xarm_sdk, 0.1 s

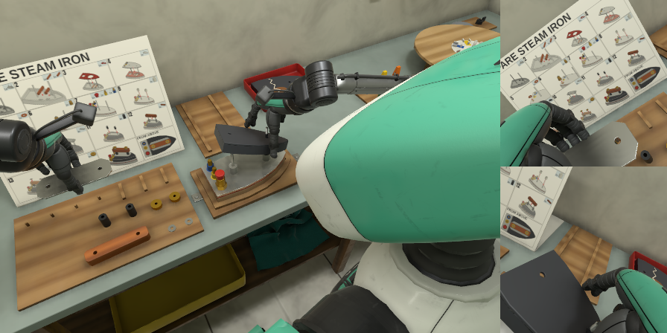R 505 -128 121, 4 24 -97, 98 -21 -1, 96, tips 16 -12 123, 24 105 125, 6 106 125, -10 41 66, -21 39 59. L 580 250 199, -2 -9 -100, -98 20 0, 47, tips 15 -16 125, 21 -78 126, 4 -78 125, -13 -78 122, -28 -75 109. Base. Camera 73 240 655, 53 -40 -75, -63 -78 -2
right.set_servo_cartesian([505.0, -128.0, 121.2, -179.6, -14.1, 78.1])
right.set_gripper_position(850)
right.move_thumb(16.2, -12.2, 123.1)
right.move_index(23.6, 104.6, 124.7)
right.move_middle(5.9, 106.2, 125.3)
right.move_ring(-9.5, 40.6, 66.3)
right.move_little(-21.5, 39.2, 59.3)
left.set_servo_cartesian([580.1, 250.1, 199.3, 179.8, -5.0, -101.3])
left.set_gripper_position(417)
left.move_thumb(14.8, -15.8, 124.5)
left.move_index(20.7, -77.8, 125.6)
left.move_middle(4.2, -78.1, 125.4)
left.move_ring(-12.8, -78.3, 121.7)
left.move_little(-27.6, -74.9, 109.1)
base.move(0.0, 0.0, 0.0)

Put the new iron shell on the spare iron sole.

right.set_servo_cartesian([505.4, -127.9, 120.8, -179.3, -14.4, 74.4])
right.move_thumb(15.5, -12.4, 123.2)
right.move_index(23.7, 106.0, 124.2)
right.move_middle(5.9, 106.4, 125.3)
right.move_ring(-9.5, 40.7, 66.6)
right.move_little(-20.9, 39.5, 58.7)
left.set_servo_cartesian([580.0, 250.1, 199.8, 179.9, -5.0, -101.3])
left.set_gripper_position(285)
left.move_thumb(15.6, -33.8, 121.5)
left.move_index(21.2, -67.6, 123.7)
left.move_middle(3.5, -73.2, 124.4)
left.move_ring(-12.6, -76.1, 121.4)
left.move_little(-27.6, -74.7, 109.1)
base.move(0.1, 0.1, 0.0)
